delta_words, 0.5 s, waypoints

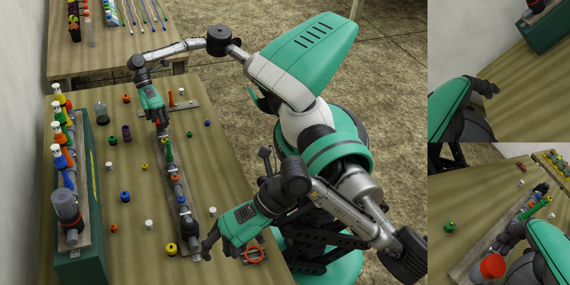R -200 924 1153, 4 100 -3, 52 -4 -85, 42, tips 15 18 124, 24 75 125, 6 75 126, -10 40 66, -21 39 60. L 38 728 494, 0 100 0, 96 0 27, 96, tips 15 12 123, 24 -105 124, 6 -106 125, -10 -40 66, -21 -39 59. Base. Camera 1001, 0 67 75, 100 1 0

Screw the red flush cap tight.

R right 1 near 1 ccw 57 close 1t500500500i500500500m500500500r500500500l499500500 L right 0 tipaway 0t500500500i499500500m500500500r500500500l500500500 B500500500
